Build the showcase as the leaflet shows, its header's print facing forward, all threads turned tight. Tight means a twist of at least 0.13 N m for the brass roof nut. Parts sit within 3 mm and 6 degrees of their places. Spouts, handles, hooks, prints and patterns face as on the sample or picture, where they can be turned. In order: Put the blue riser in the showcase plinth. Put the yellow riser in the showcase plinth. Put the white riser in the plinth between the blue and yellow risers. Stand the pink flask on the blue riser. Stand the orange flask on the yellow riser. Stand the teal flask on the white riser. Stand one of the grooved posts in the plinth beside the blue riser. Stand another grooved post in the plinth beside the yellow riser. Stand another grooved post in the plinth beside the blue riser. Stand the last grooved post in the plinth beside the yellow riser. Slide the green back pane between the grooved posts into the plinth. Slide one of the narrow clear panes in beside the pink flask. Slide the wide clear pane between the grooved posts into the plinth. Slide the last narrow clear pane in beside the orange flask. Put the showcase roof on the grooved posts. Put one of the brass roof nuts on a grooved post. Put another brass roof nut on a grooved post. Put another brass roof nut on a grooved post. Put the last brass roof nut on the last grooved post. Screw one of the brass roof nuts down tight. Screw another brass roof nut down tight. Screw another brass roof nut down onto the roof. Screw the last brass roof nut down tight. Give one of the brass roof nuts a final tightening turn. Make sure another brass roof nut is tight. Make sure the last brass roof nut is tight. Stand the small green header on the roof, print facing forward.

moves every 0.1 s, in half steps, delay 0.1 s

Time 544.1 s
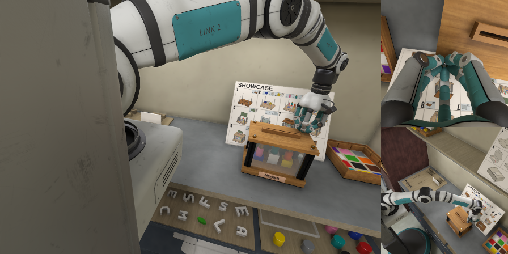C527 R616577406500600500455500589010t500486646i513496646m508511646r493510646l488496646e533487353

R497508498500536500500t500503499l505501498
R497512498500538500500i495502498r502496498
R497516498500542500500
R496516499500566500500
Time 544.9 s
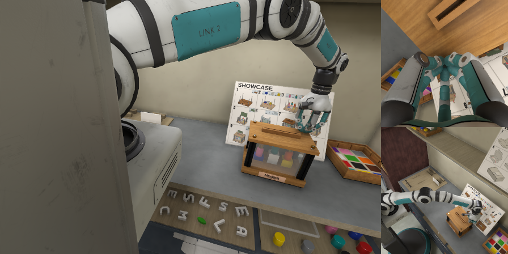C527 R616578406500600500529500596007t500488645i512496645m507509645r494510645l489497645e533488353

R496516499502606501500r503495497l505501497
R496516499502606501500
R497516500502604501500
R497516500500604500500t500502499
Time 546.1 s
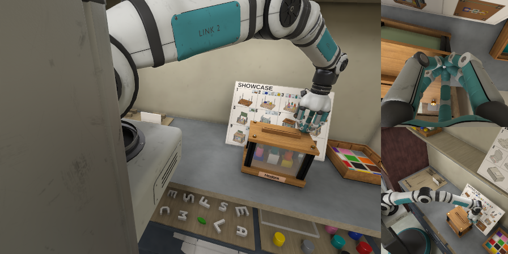C527 R616578406500600500541500409006t500488645i511495645m507508645r496510645l489499645e533488353

R497516500499606502500m495499498r497493498l506495498
R497516500499606502500l506497498
R497516500500604500500
R498516499500598500500m495497497r500494498l505498498
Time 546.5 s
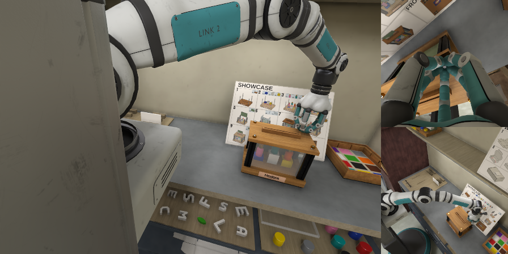C527 R616578406500600500465500406007t500488645i511494645m507509645r494509645l489497645e533488353

R498516499500562500500
R498516499500524500500
hold
hold
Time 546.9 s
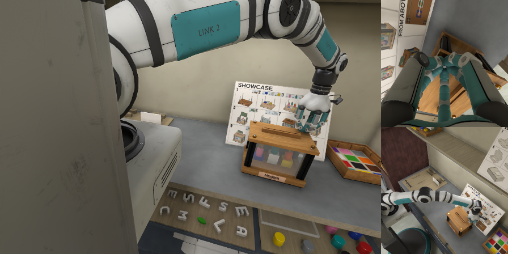C527 R616578406501600500427501432007t500488645i511495645m508508645r493509645l489497645e533487353

R498510499i497502498m495499498r501496498l504500498
R498506499t500501500i499500500m498500500r500498500l501500500
R498500499t500499500i501500500m501500500r500501500l500501500
R497496498m501500500l499500500
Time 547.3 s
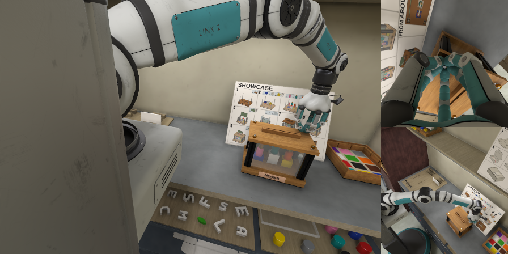C527 R616578406501600500427501432008t500488645i512495645m508509645r493510646l489496645e533487353

R497496498m500501499r499500499
Rt500499500i501500500m500501500r499500500l499500500
Rt500497500i502499500m501502500r498502500l497499500
Rr498502500
Ri502499500m501502500r498502500l497499500
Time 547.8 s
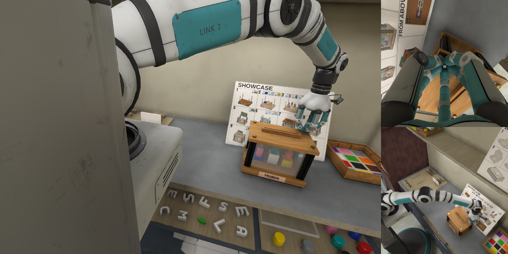C527 R616577406500600500427500432011t500486645i513495645m509510645r492511645l487496645e533487353

R497494498t500499501i502500501m501502501
R497484498500496500500t500498501i502500501m501502501r499501501l498499501
R497472498500488500500i502500501m500502501r499501501
R493466493500456500500m500502501r499501501
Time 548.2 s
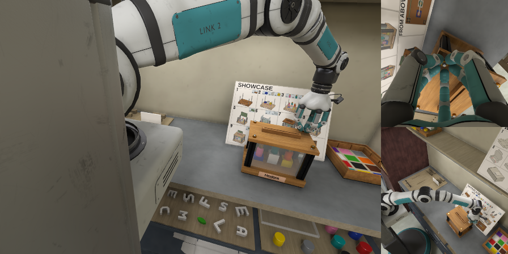C527 R616576406500600500428500431016t500483646i515494646m510512646r491513645l484495645e532486353

R490466486500422500500l499499501
R488470482500404500500
R487474483500400500500
R487476483500400500500
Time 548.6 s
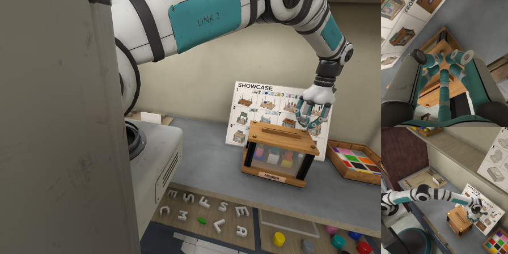C527 R615570404500600500460500408019t500482646i516494646m510514646r490514646l483495646e531480351

R487478483500398500500
R488480482500398500500
R488482482500398500500
R487482481500398500500
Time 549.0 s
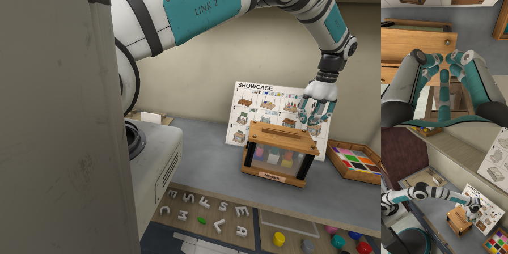C527 R613565400500600500544500410019t500482646i516494646m510514646r490514646l483494647e529473349

R487484481500400500500
R486486478500400500500
R487488476498398499500
R487490476498398499500
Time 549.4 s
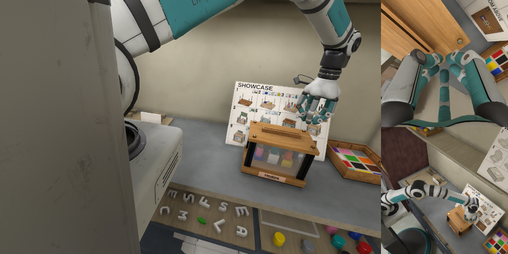C527 R610563396500600501594500465019t500482646i516494646m510514646r490514646l483494647e526468346

R486492478500398500500
R487494476499400502500
R489496475499400502500
R487500476500398500500
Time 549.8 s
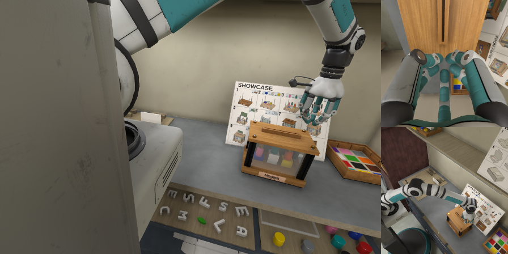C527 R608561391500600500592500539019t500482646i516494646m510514646r490514646l483494647e524463344

R489502477500398500500
R490504476500398500500
R492506477500398500500
R494508478500398500500
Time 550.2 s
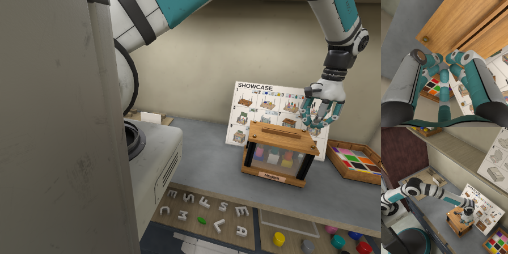C527 R606562386500600500539500592019t500482646i516494646m510514646r490514646l483494647e523460341

R492512480498400499500
R492512480501400498500
R495514479500398500500
R495516479500398500500
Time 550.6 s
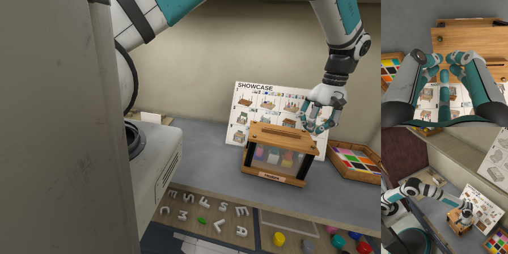C527 R605565382500600500465500594019t500482646i516494646m510514646r490514646l483494647e523459340

R495518479500398500500
R497518480501398498500
R496518482498400499500
R496522482498400499500
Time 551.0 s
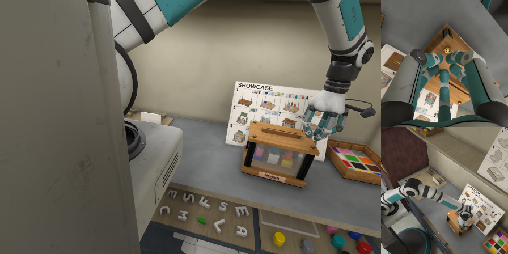C527 R605569378500600501410500543019t500482646i516494646m510514646r490514646l483494647e524459338

R496524482500408500500
R495526487500438500500
R497524493500470500500
R497514498
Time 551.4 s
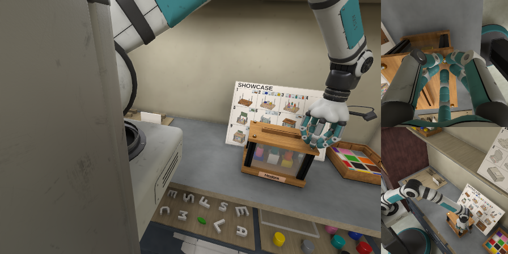C527 R605575374500600500402500481019t500482646i516494646m510514646r490514646l483494647e525460338

R498502499501498498500
hold
hold
R498500499500504500500t500501500i499501500m499499500r501499500l502501500
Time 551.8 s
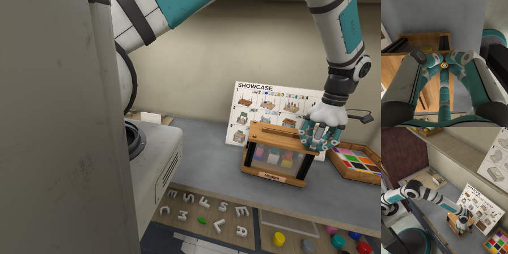C527 R605577374500600500403500477019t500482646i516494646m510514646r490514646l483494647e525461338

R498502499500508500500t500504500i496502500m497496500r503497500l505502500
R497502498500514500500r503496500
R497500498500526500500i498501500m499498500r501498500l502501499
R497500498500558500500t500505498i493502496m496494496r504494496l508502496
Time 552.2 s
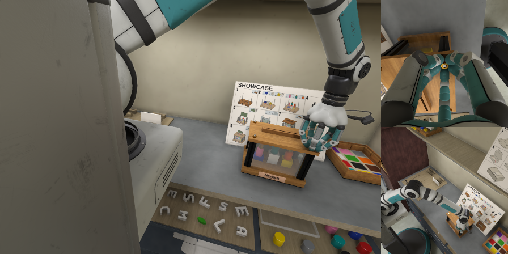C527 R605577374500600500402500482013t500485646i514496647m508512647r492512647l486496647e526461338

R497500498500588500500t500510494i486504491m491488491r508488491l515504491
R497500498500602500500t500510494i486505491m491488491r509488491l516504491
R497498498500604500500r508488492l516503491
R498498499500604500500t500510494i486505491m490489491r508487491l517502490
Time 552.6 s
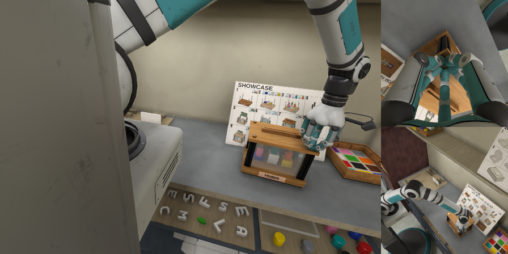C527 R605578374500600500408500539008t500487646i511496645m507509645r494510645l488498646e526461338

R498498499500604500500r507487491l517501490
R497498498500606500500
R497498498500606500500
R497498498500604500500
